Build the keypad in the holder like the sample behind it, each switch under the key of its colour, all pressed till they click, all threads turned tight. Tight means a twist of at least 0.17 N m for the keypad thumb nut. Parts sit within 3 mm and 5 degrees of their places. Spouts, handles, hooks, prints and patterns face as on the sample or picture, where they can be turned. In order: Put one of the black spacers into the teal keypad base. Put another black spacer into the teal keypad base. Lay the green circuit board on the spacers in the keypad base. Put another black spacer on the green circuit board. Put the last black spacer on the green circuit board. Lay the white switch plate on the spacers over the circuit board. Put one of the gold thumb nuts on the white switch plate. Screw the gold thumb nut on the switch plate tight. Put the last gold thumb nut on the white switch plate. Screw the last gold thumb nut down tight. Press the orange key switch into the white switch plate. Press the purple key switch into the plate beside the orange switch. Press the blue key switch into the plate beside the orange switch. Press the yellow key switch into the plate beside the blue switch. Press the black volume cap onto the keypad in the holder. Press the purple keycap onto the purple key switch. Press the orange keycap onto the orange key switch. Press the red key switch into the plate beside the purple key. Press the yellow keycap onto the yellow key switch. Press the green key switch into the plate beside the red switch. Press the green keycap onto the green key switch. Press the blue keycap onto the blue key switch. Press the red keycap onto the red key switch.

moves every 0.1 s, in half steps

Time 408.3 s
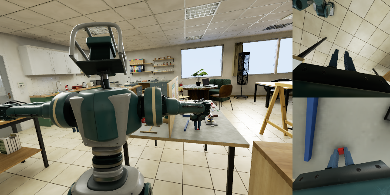C510 R601622504500600499599500514018e580553434 L368596472500600500400500507019e322535413

hold
hold
R500490500500496500500
R500472500500488500500
R497458500500478500500
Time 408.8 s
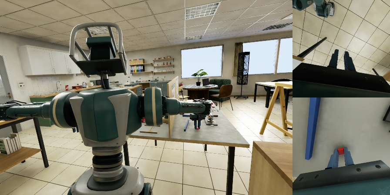C510 R601620504500600499599500516018e580552433 L368596472500600500400500507019e322535413

R494458500500470500500
R492464503500464500500
R489468503500462500500
R486468503500462500500
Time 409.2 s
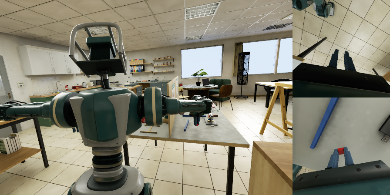C510 R599611505500600500591500541018e581549432 L368596472500600500400500507019e322535413

R483472504500464500500
R480472507500462500500
R479474505499462501500
R476476505499462501500
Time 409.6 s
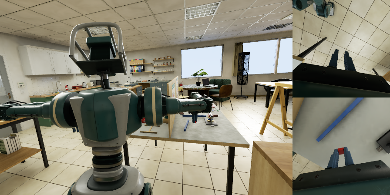C510 R596605506500600499577500564018e582547432 L368596472500600500400500507019e322535413

R473478505500464500500
R479482505500472500500
R490492502500486500500
hold
